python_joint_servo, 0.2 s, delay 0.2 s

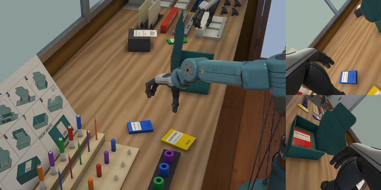R joints 106 72 -115 92 131 -42 -57, 501 -342 156, 8 11 -99, 57 81 14, 47, tips 15 16 124, 21 78 125, 4 78 126. L joints 125 75 -137 111 78 -26 18, 499 339 157, 13 -6 -99, -90 41 -14, 88, tips 15 5 125, 21 -98 125, 4 -98 125. Torso joints 349. Base. Camera 228 1368 879, 26 -79 -55, -95 -32 1
right.servo_j([1.849, 1.250, -2.013, 1.609, 2.281, -0.730, -0.993])
right.gripper.move(0.047)
right.move_thumb(0.015, 0.016, 0.124)
right.move_index(0.021, 0.078, 0.125)
right.move_middle(0.004, 0.078, 0.126)
left.servo_j([2.182, 1.302, -2.391, 1.932, 1.353, -0.456, 0.308])
left.gripper.move(0.088)
left.move_thumb(0.015, 0.005, 0.125)
left.move_index(0.021, -0.098, 0.125)
left.move_middle(0.004, -0.098, 0.125)
torso.move(0.349)
base.move(0.000, 0.000, 0.000)

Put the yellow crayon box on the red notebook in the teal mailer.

right.servo_j([1.850, 1.252, -2.013, 1.613, 2.278, -0.727, -0.992])
left.servo_j([2.183, 1.303, -2.391, 1.933, 1.353, -0.459, 0.308])
left.move_thumb(0.015, 0.005, 0.124)
left.move_index(0.021, -0.099, 0.125)
left.move_middle(0.004, -0.099, 0.125)
base.move(0.002, -0.013, 0.035)
